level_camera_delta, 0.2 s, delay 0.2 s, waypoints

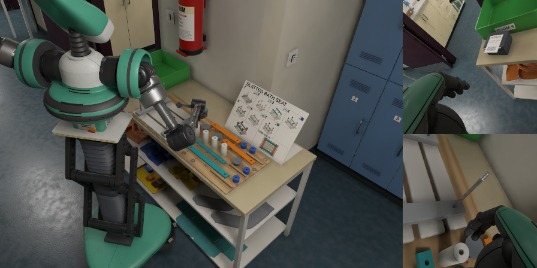R -5 1121 1421, 0 100 -1, 10 1 100, 46, tips 15 16 124, 23 77 126, 6 78 126, -10 40 66, -21 39 59. L -754 889 1510, 0 100 0, -17 0 -99, 96, tips 15 12 123, 21 -106 124, 4 -106 125, -13 -107 122, -28 -104 102. Base. Camera 1220, 1 65 76, 100 -2 0

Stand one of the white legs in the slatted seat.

R500523502500500500499t500499500i500500500m500500500r500500500l500500500 L500500501501501500500 B500500500
